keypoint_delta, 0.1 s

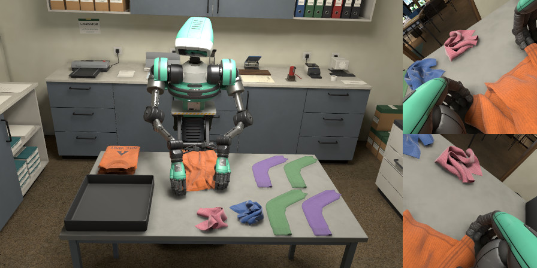R -59 995 1417, 10 99 8, 10 7 -99, 54, tips 15 12 125, 21 82 125, 4 80 124, -12 82 122, -28 84 110. L 111 997 1470, -12 99 -2, -5 1 100, 54, tips 15 -12 124, 21 -82 125, 4 -82 125, -13 -82 122, -28 -84 109. Base. Camera 1012, 1 44 90, 100 -3 0

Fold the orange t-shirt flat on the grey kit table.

R500504500500499496498500507t500505500i500495500m500496501r500495500l500496500 L501503499499499496499501509t500495500i500505500m500505500r500505500l500505500 B500500500
